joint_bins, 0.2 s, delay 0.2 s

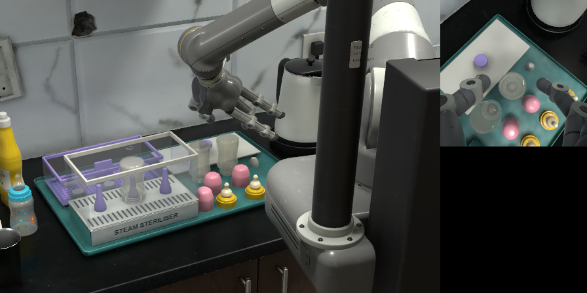R joints 24 67 57 97 97 -80 48, 733 65 151, 46 -35 -82, -60 -80 0, 68, tips 0 -47 176, 30 125 157, 0 45 178, -30 125 157. Torso joints 884. Base. Camera -810 524 874, 86 -25 -44, -27 -96 1

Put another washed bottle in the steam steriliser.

126 132 124 126 124 130 130 115 128 128 128 128 128 128 128 128 128 128 128 128 128 128 128 128
